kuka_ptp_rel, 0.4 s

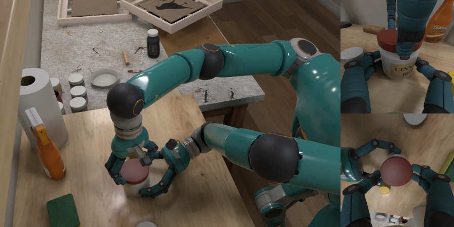R joints 131 27 -72 40 -86 103 -159, 644 -25 86, 0 -1 -100, 93 36 0, 65, tips 0 -44 145, 12 38 146, -12 38 146. L joints 140 19 -116 95 -138 93 43, 633 -27 30, 94 25 -24, 26 -97 0, 64, tips 0 43 145, 12 -38 146, -12 -37 146. Torso joints 349. Camera 677 443 743, -18 -68 -70, -97 25 1

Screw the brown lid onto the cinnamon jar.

R: PTP_REL {A1 -0.30, A2 0.18, A3 -0.26, A4 0.16, A5 0.20, A6 -0.29, A7 18.62}
R: GRIP(49.5)
R: SET_index({index_x 0.0, index_y -1.5, index_z -0.2})
R: SET_middle({middle_x 0.0, middle_y -1.3, middle_z -0.2})
L: GRIP(48.9)
